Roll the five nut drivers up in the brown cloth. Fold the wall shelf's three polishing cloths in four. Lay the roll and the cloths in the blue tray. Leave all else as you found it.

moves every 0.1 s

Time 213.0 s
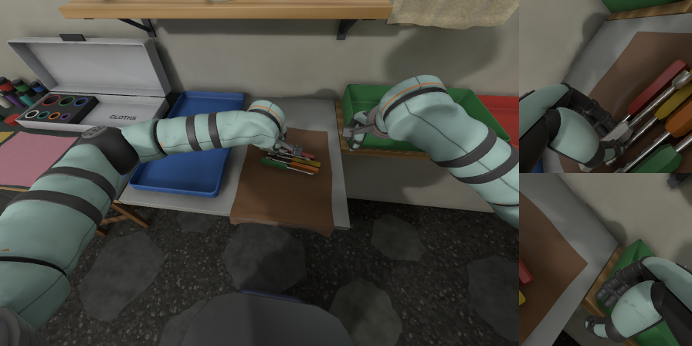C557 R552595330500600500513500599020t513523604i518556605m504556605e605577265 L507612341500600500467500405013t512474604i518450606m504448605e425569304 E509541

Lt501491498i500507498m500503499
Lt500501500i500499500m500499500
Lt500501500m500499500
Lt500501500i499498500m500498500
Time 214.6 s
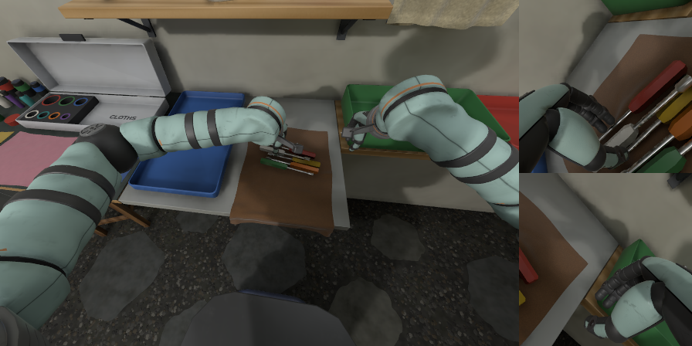C557 R552595330500600500513500599020t513523604i518556605m504556605e605577265 L507609341500600500467500405029t512481605i518440606m503441606e425568304 E509541

L499484498499500500500
L499487498
L499491497
L499495493
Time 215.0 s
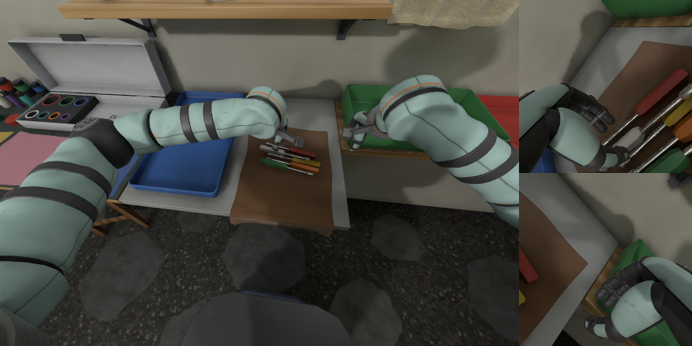C557 R552595330500600500513500599020t513523604i518556605m504556605e605577265 L506605340500600500467500405029t512481605i518440606m503440606e425565305 E509541

L499497489
L499499485
L498500482
L498500481
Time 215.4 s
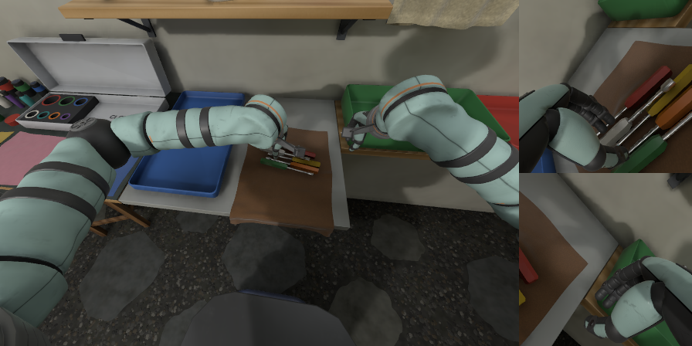C557 R552595330500600500513500599020t513523604i518556605m504556605e605577265 L506605333500600500467500405029t512481605i518440606m503440606e424565305 E509541

L498500481
L498500483
L499500487
L499499493
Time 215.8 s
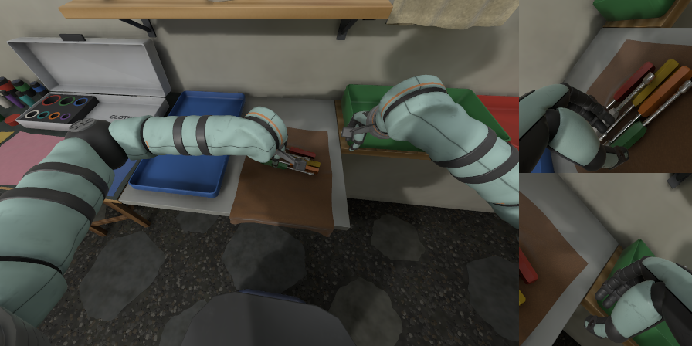C557 R552595330500600500513500599020t513523604i518556605m504556605e605577265 L506606327500600500467500405029t512481605i518440606m503440606e423565305 E509541

hold
hold
L500499499
L500501499
L500503499
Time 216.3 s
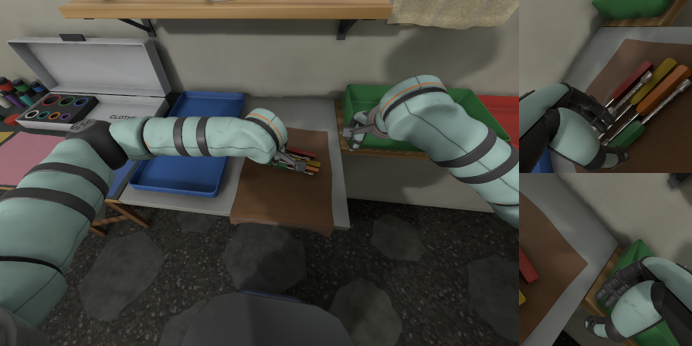C557 R552595330500600500513500599020t513523604i518556605m504556605e605577265 L506607327500600500467499405029t512481605i518440606m503440606e423565305 E509541

L500504499
L500504499
L501504499
L501504499
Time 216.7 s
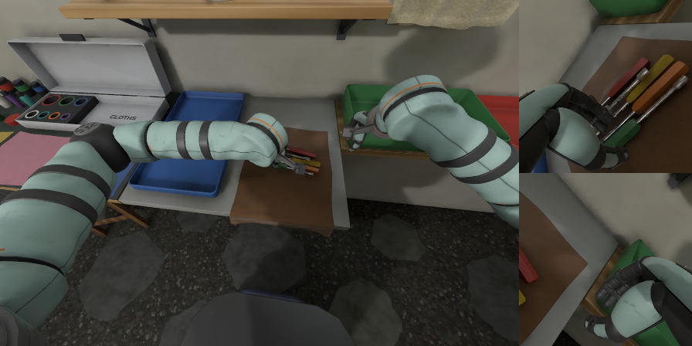C557 R552595330500600500513500599020t513523604i518556605m504556605e605577265 L506609327500600500467499405029t512481605i518440606m503440606e423567304 E509541

L500504499
L499504499
L499503499
L499503499
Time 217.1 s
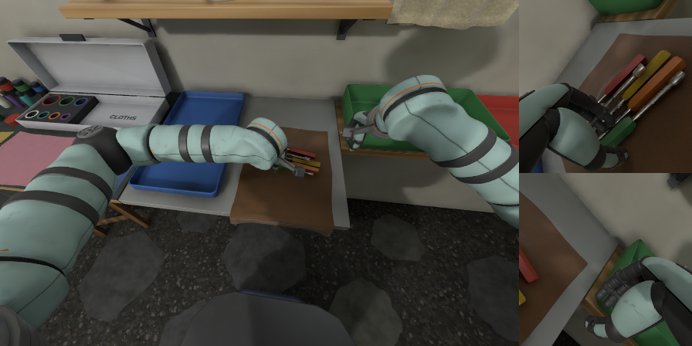C557 R552595330500600500513500599020t513523604i518556605m504556605e605577265 L506611327500600499467499405029t512481605i518440606m503440606e423568304 E509541

L499503499
L499502497
L499502495
L498502495
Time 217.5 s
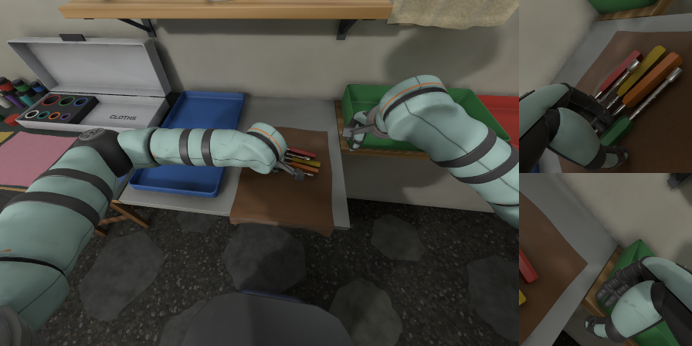C557 R552595330500600500513500599020t513523604i518556605m504556605e605577265 L506613326500600500467500405029t512481605i518440606m503440606e423570304 E509541

L498501495
L498501494
L497501494
L497500495
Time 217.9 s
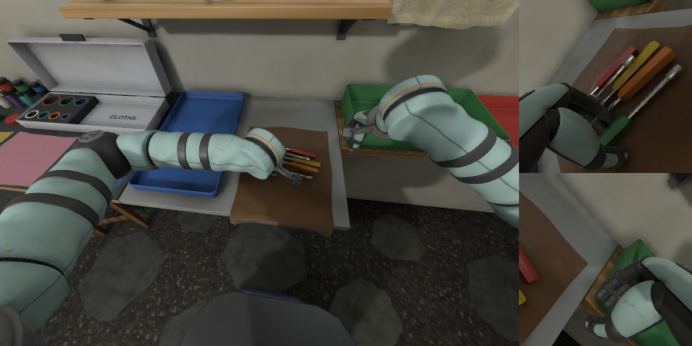C557 R552595330500600500513500599020t513523604i518556605m504556605e605577265 L505614324500600500467500405029t512481605i518440606m503440606e422570303 E509541

L499499496
hold
hold
hold
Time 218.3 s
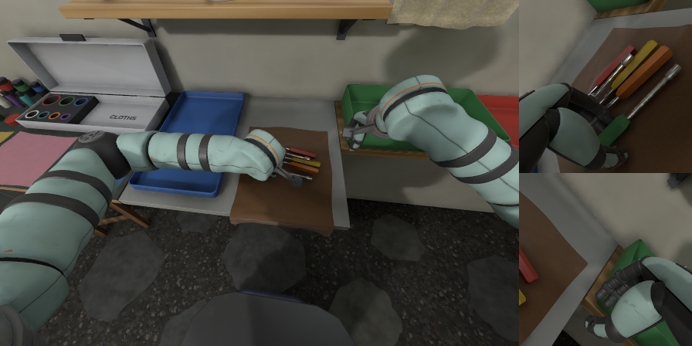C557 R552595330500600500513500599020t513523604i518556605m504556605e605577265 L505614323500600500467499405029t512481605i518440606m503440606e422571303 E509541

Lt500497500i500505500m500503500
Lt500494500i500508500m500506500
Li500508500
Lt500495500i500508499m500506500
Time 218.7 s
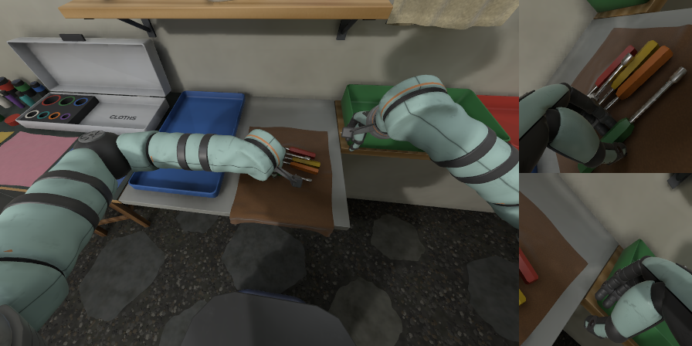C557 R552595330500600500513500599020t513523604i518556605m504556605e605577265 L505614323500600500467499405018t512477605i518447606m503446606e422571303 E509541

Lt500495500i500508499m500506500
Lt501500499i500502499m500506499
Lt501489497i500508497m500503498
Lt503477492i499514495m500505497
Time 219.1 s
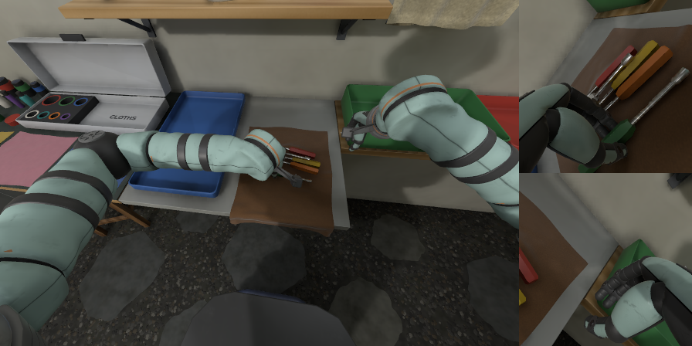C557 R552595330500600500513500599020t513523604i518556605m504556605e605577265 L505614323500600500467499405015t512477605i518450605m503449605e422570303 E509541

Lt504467486i499519491m501508496
Lt504469486
Li500521491m501509496
Lt503471487i503522491m500508496
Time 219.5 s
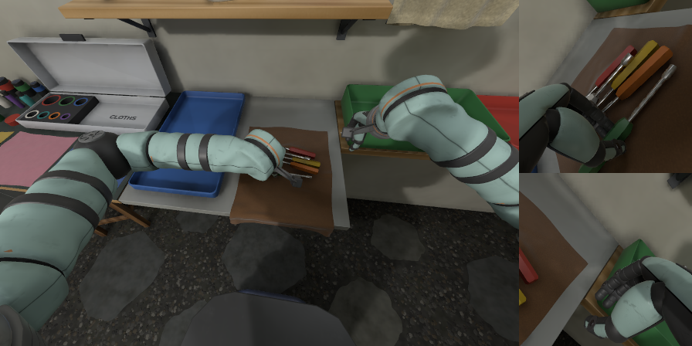C557 R552595330500600500513500599020t513523604i518556605m504556605e605577265 L505614323500600500467499405013t513474604i516449606m504449605e422571303 E509541

Li502522490
hold
L499496499
L499492499501500499500
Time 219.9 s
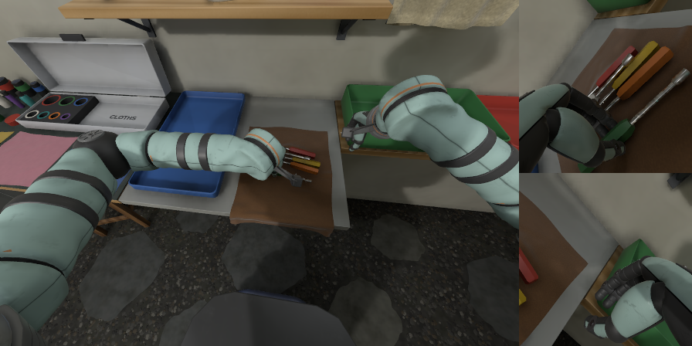C557 R552595330500600500513500599020t513523604i518556605m504556605e605577265 L505613323500600500467500405013t512475604i518450606m503449605e422570303 E509541

L500488499
L500485500
L499485500
L500486500
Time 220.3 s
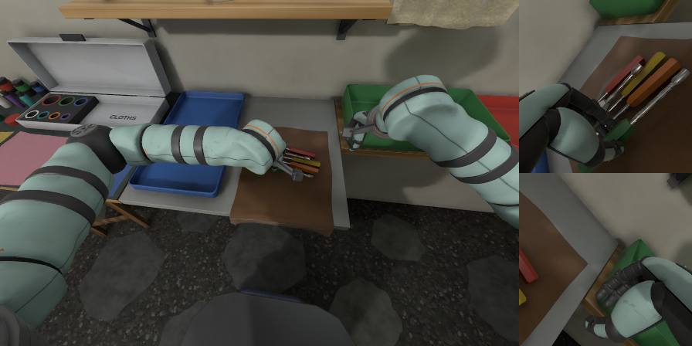C557 R552595330500600500513500599020t513523604i518556605m504556605e605577265 L505608324501600500467501405013t512475604i518450606m503449605e422567304 E509541

L500490501501501499500
L500494503503502499500
L501496508505503499500
L502496512506503498500
